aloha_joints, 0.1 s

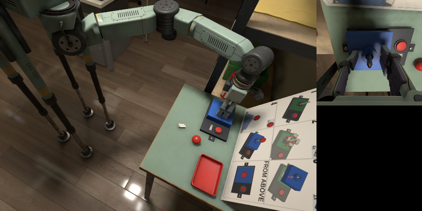R joints -50 97 91 69 82 91 -22, 835 165 62, 0 -1 -100, 6 -100 1, 50. Torso joints 590. Base. Camera 757 -349 617, -23 55 -80, 87 49 8
[-0.870, 1.701, 1.593, 1.198, 1.432, 1.596, -0.386, 0.42, 0.590, 0.000, 0.000, 0.000]

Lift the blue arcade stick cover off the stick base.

[-0.874, 1.699, 1.593, 1.204, 1.434, 1.593, -0.389, 0.42, 0.590, 0.000, 0.000, 0.000]
